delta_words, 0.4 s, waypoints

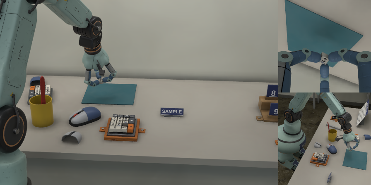R -139 722 1529, 11 95 30, -98 5 22, 17, tips 0 -16 132, 14 8 132, -14 8 132. Base. Camera 1592, 0 45 89, 100 0 0

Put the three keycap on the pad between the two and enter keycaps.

R right 26 up 12 near 66 tipaway 12 cw 41 tipleft 10 close 2t500500500i499499499m501499499 B500500500
